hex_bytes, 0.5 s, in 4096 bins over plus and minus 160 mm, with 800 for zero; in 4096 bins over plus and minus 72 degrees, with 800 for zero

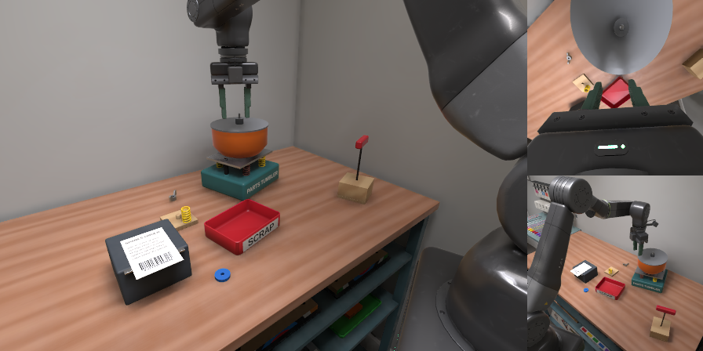R -71 156 720, 0 100 -1, 98 0 18, 47. Base. Camera 402, 0 42 91, 100 0 0

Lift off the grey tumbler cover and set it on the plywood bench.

C248E07B5800800800918800800800
